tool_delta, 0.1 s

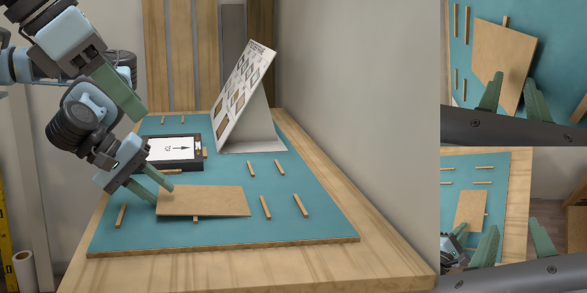R -106 105 442, 53 82 24, 34 5 -94, 42. L -123 342 676, 71 70 7, -70 72 -5, 31. Base. Camera 384, -1 34 94, 100 2 0

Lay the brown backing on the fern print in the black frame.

R500500500 L500495499505500500500 B500500500
